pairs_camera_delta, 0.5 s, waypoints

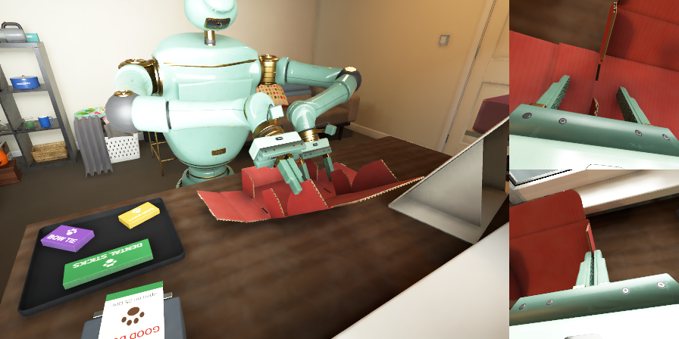R 89 35 534, 41 82 -41, -87 21 -45, 3. L 197 33 793, 27 96 -6, -87 21 -45, 81. Base. Camera 404, 0 -89 -45

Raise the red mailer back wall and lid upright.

R: position x=-50 y=-55 z=+77 rotation rx=-3.5 ry=+0.7 rz=-2.4 grip=-3 | L: position x=+3 y=+10 z=+6 rotation rx=-0.2 ry=+0.0 rz=-1.2 grip=-1 | base forward=+0 left=+0 turn_left=+0.0
